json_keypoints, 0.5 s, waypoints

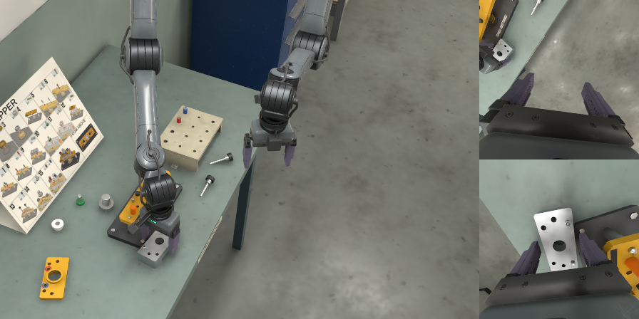R 525 -242 37, 0 0 -100, -61 -80 0, 76. L 490 29 293, 0 0 -100, 0 100 0, 94. Base. Camera 1592 -303 1461, -68 16 -72, 14 99 8
{"right": {"points": [525.1, -241.5, 156.6, 554.5, -203.3, 36.6, 496.1, -280.0, 36.7]}, "left": {"points": [489.8, 28.6, 412.8, 489.8, 85.6, 292.8, 489.8, -28.4, 292.7]}, "base": [0.0, 0.0, 0.000]}

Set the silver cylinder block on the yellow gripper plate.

{"right": {"points": [524.6, -241.4, 153.4, 541.8, -218.9, 33.5, 507.7, -263.8, 33.4]}, "left": {"points": [489.8, 28.7, 412.1, 489.9, 85.8, 292.2, 489.9, -28.2, 292.1]}, "base": [0.0, 0.3, 0.000]}
